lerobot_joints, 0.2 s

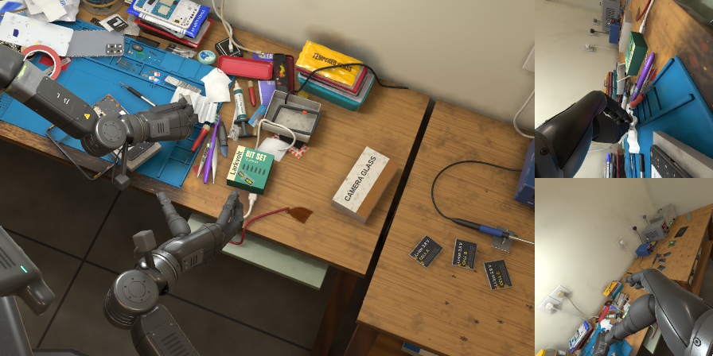R joints 118 27 -77 127 -134 75 -19, 454 85 374, 31 89 -33, 93 -36 -8, 96, tips 15 -12 123, 21 106 124, 4 106 125, -13 107 122, -28 104 102. L joints -46 111 23 118 -2 -47 65, 539 419 42, 45 55 -70, -87 46 -20, 0, tips 14 -47 122, 21 -57 126, 4 -53 125, -12 -49 122, -28 -51 109. Torso joints 173. Camera 253 -502 1685, 22 40 -89, 92 -40 5
{"right_j1.pos": 118.4, "right_j2.pos": 26.6, "right_j3.pos": -77.4, "right_j4.pos": 127.3, "right_j5.pos": -134.1, "right_j6.pos": 75.1, "right_j7.pos": -19.5, "right_grip.pos": 100, "right_thumb_x.pos": 14.9, "right_thumb_y.pos": -12.0, "right_thumb_z.pos": 123.1, "right_index_x.pos": 21.1, "right_index_y.pos": 105.6, "right_index_z.pos": 124.2, "right_middle_x.pos": 3.9, "right_middle_y.pos": 106.3, "right_middle_z.pos": 125.3, "right_ring_x.pos": -12.6, "right_ring_y.pos": 106.7, "right_ring_z.pos": 121.6, "right_little_x.pos": -28.2, "right_little_y.pos": 104.3, "right_little_z.pos": 102.2, "left_j1.pos": -45.6, "left_j2.pos": 110.8, "left_j3.pos": 23.3, "left_j4.pos": 118.4, "left_j5.pos": -1.5, "left_j6.pos": -47.3, "left_j7.pos": 65.4, "left_grip.pos": 0, "left_thumb_x.pos": 14.1, "left_thumb_y.pos": -46.7, "left_thumb_z.pos": 122.0, "left_index_x.pos": 21.3, "left_index_y.pos": -56.9, "left_index_z.pos": 126.1, "left_middle_x.pos": 4.4, "left_middle_y.pos": -52.6, "left_middle_z.pos": 124.8, "left_ring_x.pos": -12.4, "left_ring_y.pos": -49.5, "left_ring_z.pos": 121.8, "left_little_x.pos": -27.9, "left_little_y.pos": -51.4, "left_little_z.pos": 109.4, "t1.pos": 173.4}

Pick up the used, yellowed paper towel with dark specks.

{"right_j1.pos": 118.3, "right_j2.pos": 26.6, "right_j3.pos": -77.4, "right_j4.pos": 127.3, "right_j5.pos": -134.2, "right_j6.pos": 75.1, "right_j7.pos": -19.5, "right_grip.pos": 100, "right_thumb_x.pos": 14.9, "right_thumb_y.pos": -12.0, "right_thumb_z.pos": 123.1, "right_index_x.pos": 21.1, "right_index_y.pos": 105.6, "right_index_z.pos": 124.3, "right_middle_x.pos": 3.9, "right_middle_y.pos": 106.3, "right_middle_z.pos": 125.3, "right_ring_x.pos": -12.6, "right_ring_y.pos": 106.7, "right_ring_z.pos": 121.6, "right_little_x.pos": -28.2, "right_little_y.pos": 104.3, "right_little_z.pos": 102.2, "left_j1.pos": -39.9, "left_j2.pos": 110.0, "left_j3.pos": 21.5, "left_j4.pos": 119.8, "left_j5.pos": 3.2, "left_j6.pos": -46.5, "left_j7.pos": 61.1, "left_grip.pos": 0, "left_thumb_x.pos": 16.3, "left_thumb_y.pos": -49.1, "left_thumb_z.pos": 121.1, "left_index_x.pos": 20.5, "left_index_y.pos": -49.6, "left_index_z.pos": 123.9, "left_middle_x.pos": 4.4, "left_middle_y.pos": -51.6, "left_middle_z.pos": 123.8, "left_ring_x.pos": -12.4, "left_ring_y.pos": -49.1, "left_ring_z.pos": 121.8, "left_little_x.pos": -27.8, "left_little_y.pos": -51.1, "left_little_z.pos": 109.4, "t1.pos": 173.5}
